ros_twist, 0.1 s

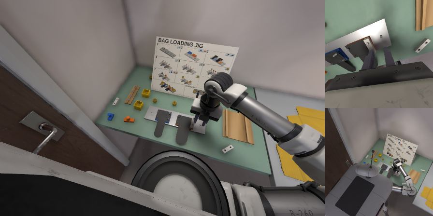R 552 -70 895, -1 0 -100, -14 -99 0, 28. Base. Camera 241 20 1375, 57 16 -81, 27 -96 0

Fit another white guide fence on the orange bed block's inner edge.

twist: {linear: {x: -0.098, y: -0.213, z: 0.002}, angular: {x: 0.00, y: 0.01, z: -1.00}}
gripper: {position: 0.028}
cmd_vel: {linear: {x: 0.000, y: 0.000}, angular: {z: 0.00}}
